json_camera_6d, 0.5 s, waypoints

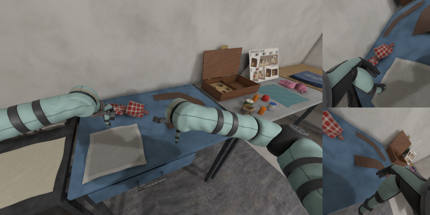R 81 100 508, -2 79 62, 42 -55 72, 81, tips 13 -10 103, 18 89 104, 3 90 105. L -223 61 540, -2 79 62, 3 62 -79, 28, tips 12 -19 104, 17 -59 105, 4 -60 105. Base. Head -6 26. Camera 1302, 2 -79 -62
{"right": {"position": [0.081, 0.100, 0.508], "rotation": [-0.909, -0.273, 0.315, 0.416, -0.552, 0.722], "gripper": 0.081, "thumb": [0.013, -0.010, 0.103], "index": [0.018, 0.089, 0.104], "middle": [0.003, 0.090, 0.105]}, "left": {"position": [-0.223, 0.061, 0.540], "rotation": [0.999, -0.002, 0.032, 0.026, 0.618, -0.786], "gripper": 0.028, "thumb": [0.012, -0.019, 0.104], "index": [0.017, -0.059, 0.105], "middle": [0.004, -0.060, 0.105]}, "base": [0.000, 0.000, 0.000], "head": [-0.105, 0.447]}

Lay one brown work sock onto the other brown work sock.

{"right": {"position": [0.082, 0.100, 0.508], "rotation": [-0.909, -0.274, 0.314, 0.416, -0.553, 0.722], "gripper": 0.081, "thumb": [0.013, -0.010, 0.103], "index": [0.018, 0.089, 0.104], "middle": [0.003, 0.090, 0.105]}, "left": {"position": [-0.222, 0.061, 0.540], "rotation": [0.999, -0.002, 0.032, 0.026, 0.618, -0.786], "gripper": 0.028, "thumb": [0.012, -0.019, 0.104], "index": [0.017, -0.059, 0.105], "middle": [0.003, -0.060, 0.105]}, "base": [0.123, -0.089, -0.026], "head": [-0.105, 0.447]}
